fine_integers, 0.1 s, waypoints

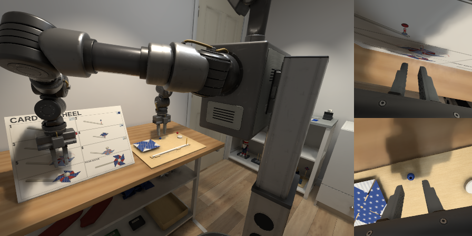R 555 -45 55, 0 0 -100, -14 -99 0, 34. L 499 517 105, 0 0 -100, -13 -99 0, 20. Base. Camera -168 638 458, 63 -72 -29, -74 -67 5
55507,-4532,5544,31329,-2167,-43,3416,49895,51723,10465,31306,-2115,-35,2022,0,0,0

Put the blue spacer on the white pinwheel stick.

56562,-4355,5523,31334,-2294,-43,3416,49909,51745,10437,31372,-2019,-77,2022,13,0,-1
